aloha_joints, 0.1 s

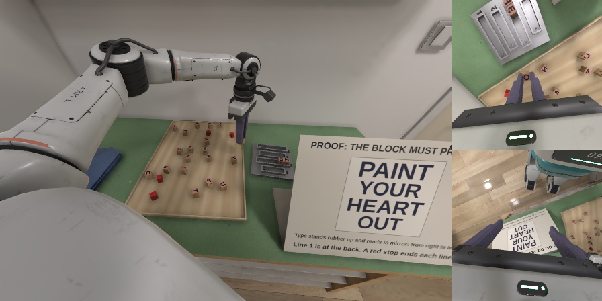R joints 155 31 -114 94 -36 101 -123, 343 -146 377, 0 0 -100, 0 100 0, 128. L joints 104 36 -109 71 -76 83 -52, 570 264 88, 1 0 -100, -100 -10 -1, 19. Torso joints 289. Base. Head 34 43. Camera 139 47 464, 61 41 -68, 56 -83 0
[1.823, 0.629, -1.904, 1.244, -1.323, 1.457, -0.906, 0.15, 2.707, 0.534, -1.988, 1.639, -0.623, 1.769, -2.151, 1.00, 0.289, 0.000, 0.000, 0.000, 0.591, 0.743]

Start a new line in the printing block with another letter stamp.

[1.838, 0.533, -1.911, 1.261, -1.295, 1.445, -0.705, 0.00, 2.708, 0.533, -1.988, 1.638, -0.622, 1.770, -2.151, 1.00, 0.289, 0.000, 0.000, 0.000, 0.588, 0.742]
